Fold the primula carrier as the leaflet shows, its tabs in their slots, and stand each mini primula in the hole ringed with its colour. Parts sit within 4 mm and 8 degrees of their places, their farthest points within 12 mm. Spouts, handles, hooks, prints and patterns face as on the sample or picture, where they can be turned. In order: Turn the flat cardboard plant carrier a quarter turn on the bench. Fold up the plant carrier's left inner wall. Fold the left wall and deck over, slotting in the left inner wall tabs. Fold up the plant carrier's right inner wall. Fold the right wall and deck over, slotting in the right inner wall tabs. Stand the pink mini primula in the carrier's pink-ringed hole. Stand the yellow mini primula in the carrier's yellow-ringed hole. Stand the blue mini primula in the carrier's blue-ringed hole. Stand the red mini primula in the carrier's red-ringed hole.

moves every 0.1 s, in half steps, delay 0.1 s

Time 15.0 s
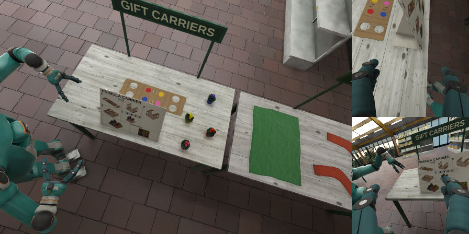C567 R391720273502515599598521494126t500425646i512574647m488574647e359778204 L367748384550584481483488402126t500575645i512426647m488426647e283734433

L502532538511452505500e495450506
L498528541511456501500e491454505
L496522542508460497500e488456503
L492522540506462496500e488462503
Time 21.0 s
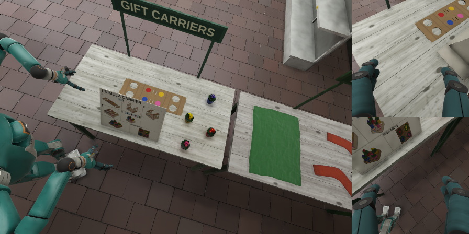C567 R424760287540587530561500421126t500425646i512574647m488574647e380695198 L364761408547582533557500418126t500575645i512426647m488426647e277711435

R507506486500506500500
R504502491
R500500496500502500500
R501500498
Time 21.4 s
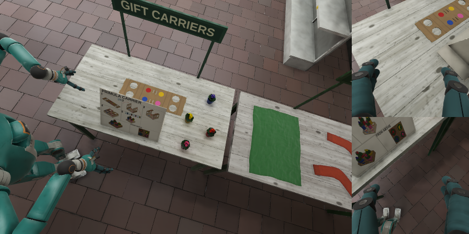C567 R425761284541587529557500418126t500425646i512574647m488574647e378695197 L364761408547582533557500418126t500575645i512426647m488426647e277711435

hold
hold
hold
hold
B498503498
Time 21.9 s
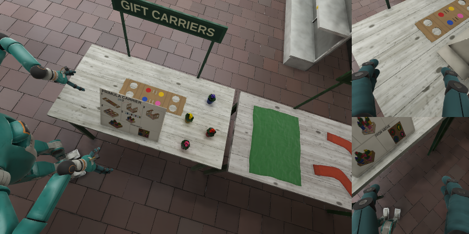C567 R425761283541587528557500418126t500425646i512574647m488574647e378695197 L364761408547582533557500418126t500575645i512426647m488426647e277711435

B496507494
B495510491
B493513489
B491517486
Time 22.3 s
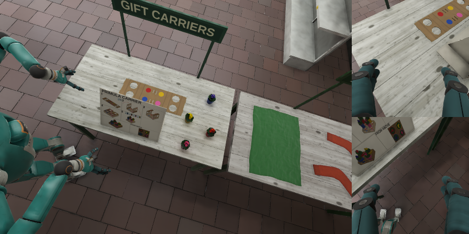C567 R421761282542587527555500416126t500425646i512574647m488574647e372695197 L363761408548582531555500416126t500575645i512426647m488426647e276711437

B489520483
B488523481
B487526478
B485528476
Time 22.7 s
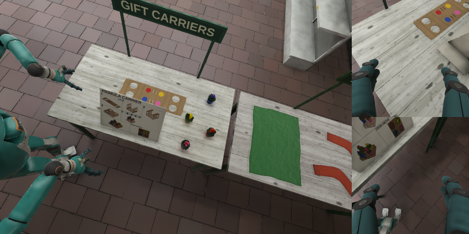C567 R410761280543587525550500413126t500425646i512574647m488574647e356695198 L360761410550582529550500413126t500575645i512426647m488426647e275711444

B484530474
B483533472
L499500502 B482535471
B482536470
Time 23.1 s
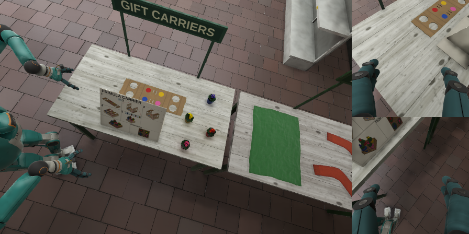C567 R395761278545587521542500409126t500425646i512574647m488574647e334695201 L356761412552582524542500409126t500575645i512426647m488426647e274711453

B481537469
B481537468
B481538467
B480538467
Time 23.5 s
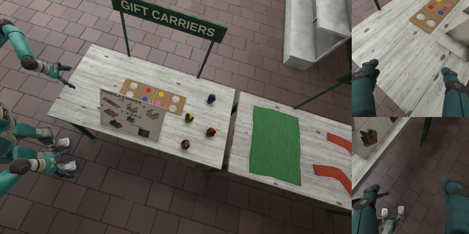C567 R377761278547587516533500406126t500425646i512574647m488574647e309695207 L352761414554582519533500406126t500575645i512426647m488426647e274711463

B480539467
B480538468
B481537469
B481536469
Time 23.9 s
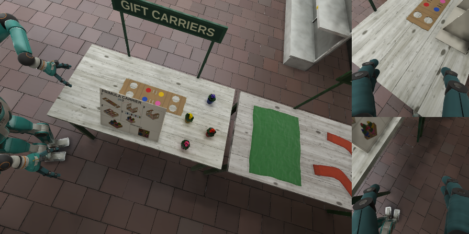C567 R361760279549587512524500403126t500425646i512574647m488574647e290695213 L348761418556582514524500403126t500575645i512426647m488426647e275711471

B482535471
B483533472
B484531474
B485529475
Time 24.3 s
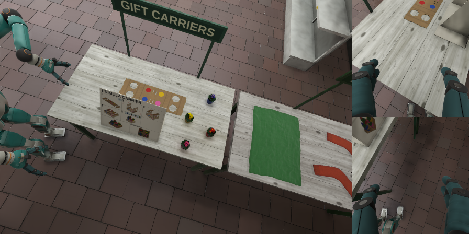C567 R343761282550587507514500401126t500425646i512574647m488574647e263695225 L344761421557582508514500401126t500575645i512426647m488426647e277711483

B486526478
B488523480
B489520483
B491518485
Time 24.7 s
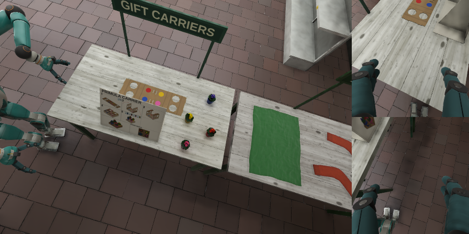C567 R332761285550587504508500400126t500425646i512574647m488574647e248695233 L341761424557582505508500400126t500575645i512426647m488426647e279711490

B493514488
B494511491
R501502498 B496507494
B498503497
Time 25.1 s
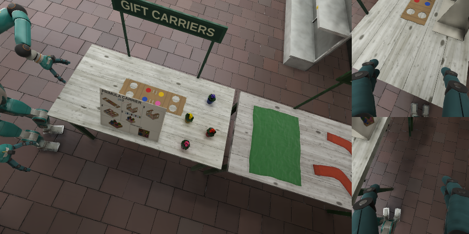C567 R327761287550587503505500400126t500425646i512574647m488574647e243695236 L340761425557582503505500400126t500575645i512426647m488426647e280711493

B500502498
B501503498
B503506496
B505510494
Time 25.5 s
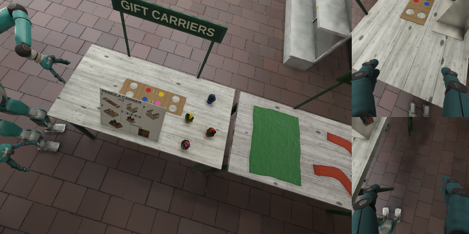C567 R327761287550587502504500400126t500425646i512574647m488574647e241695238 L341761425557582503504500400126t500575645i512426647m488426647e281711494

B506513492
B508516490
B509520488
B511522487
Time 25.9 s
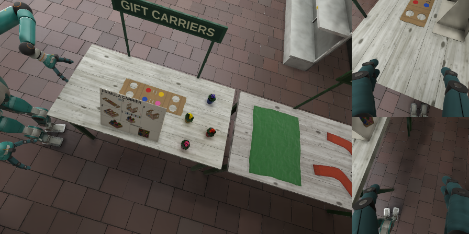C567 R328761290550587501501500400126t500425646i512574647m488574647e241695244 L347761428558582501501500400126t500575645i512426647m488426647e288711499

B512524485
B513527483
B514529482
B516531481
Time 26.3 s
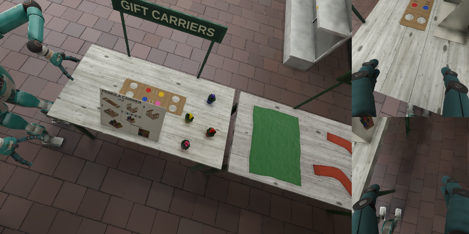C567 R330761296550587498496500400126t500425646i512574647m488574647e241695254 L355761433557582498496500400126t500575645i512426647m488426647e301711506

B517533480
B517535479
B518536478
B518537477
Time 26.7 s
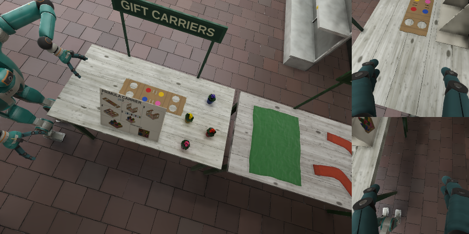C567 R333761304550587495490500401126t500425646i512574647m488574647e241695268 L368761438557582494490500401126t500575645i512426647m488426647e318711515

B519537477
B519538476
B519538476
B519538476
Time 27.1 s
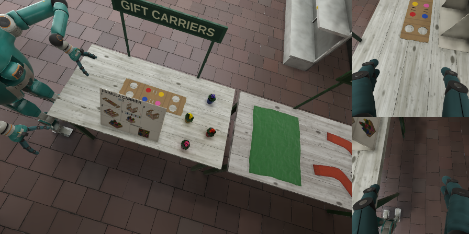C567 R337761311549587491483500402126t500425646i512574647m488574647e243695282 L381761443557582490483500402126t500575645i512426647m488426647e337711523

B519537477
B518536478
B518536478
B517535479
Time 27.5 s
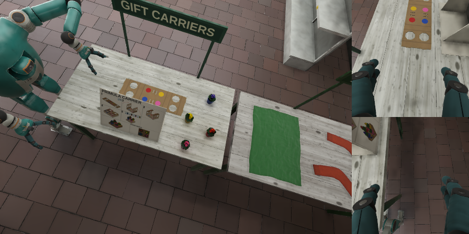C567 R341761318549587488476500403126t500425646i512574647m488574647e245695296 L395761447556582486476500403126t500575645i512426647m488426647e357711530

B516533480
B516531481
B515529482
B513526483
